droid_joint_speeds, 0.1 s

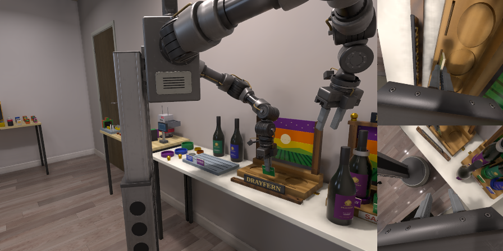R joints 111 48 -125 105 -53 22 -127, 506 -293 391, -4 34 -94, 99 10 0, 40. L joints 65 10 -108 73 -59 -24 95, 508 106 94, 12 2 -99, 82 56 12, 4. Torso joints 912. Base. Camera 20 -942 542, 9 98 -19, 99 -10 -4

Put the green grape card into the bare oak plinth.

[0.00, 0.00, 0.00, 0.00, 0.00, 0.00, 0.00, 0.63, -0.05, -0.02, -0.02, -0.08, 0.06, -0.01, -0.05, 0.96, 0.000, 0.000, 0.000, 0.00]
